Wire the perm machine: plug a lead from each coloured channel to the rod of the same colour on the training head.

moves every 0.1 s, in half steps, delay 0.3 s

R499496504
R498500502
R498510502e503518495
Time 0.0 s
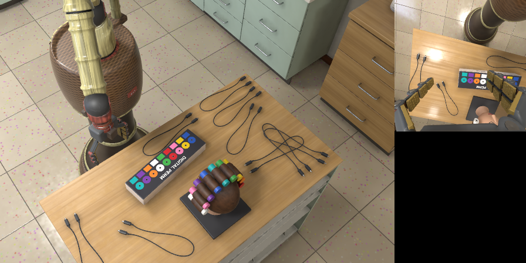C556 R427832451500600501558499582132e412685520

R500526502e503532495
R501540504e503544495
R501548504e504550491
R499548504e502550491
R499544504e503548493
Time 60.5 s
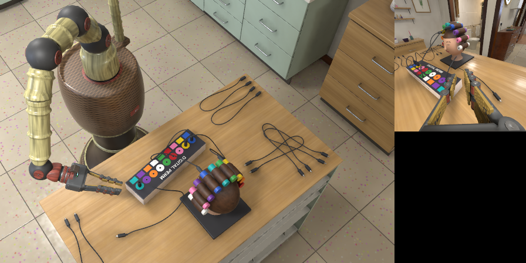C556 R432860425591542498496505400021e383750492

R521536410479486588500
R520556416475490578500
R519574431474492566500
R513574461480496543500
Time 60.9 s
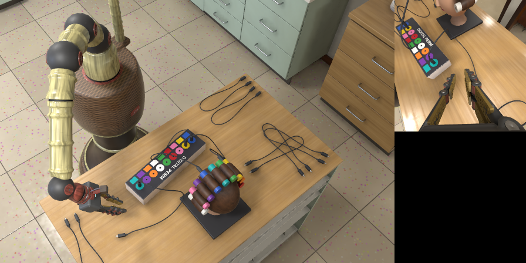C556 R435865410553583514516507402024e402748487

R506560487488498523500
R496532503
R498512509
hold
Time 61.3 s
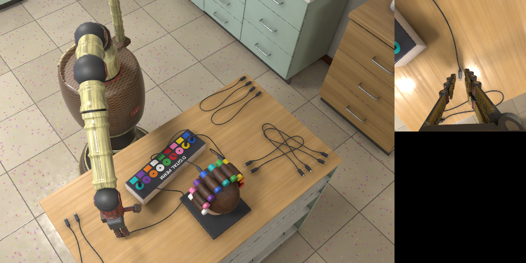C556 R438877393504600503522502402024e419758482

hold
hold
R498508509500502500500
R497516515500504500500
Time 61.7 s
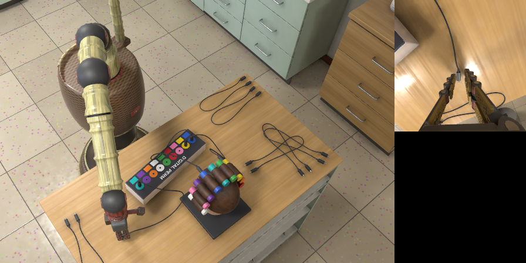C556 R438884392498600500522500402024e421760481

R497522515
R497518507
R499520504
R498518502500500500476
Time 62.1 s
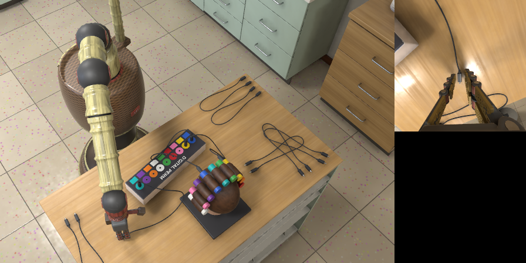C556 R439885393498600500521500402024e421760481

R499514504
R499506504
hold
hold
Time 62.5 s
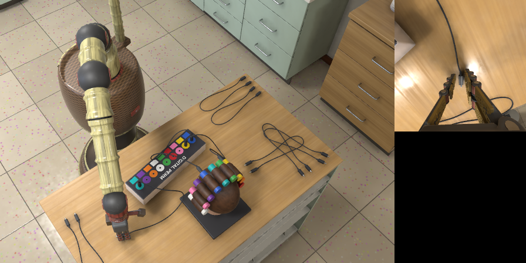C556 R438891394498600500520500402024e421762480

hold
hold
hold
R499466504500498500500
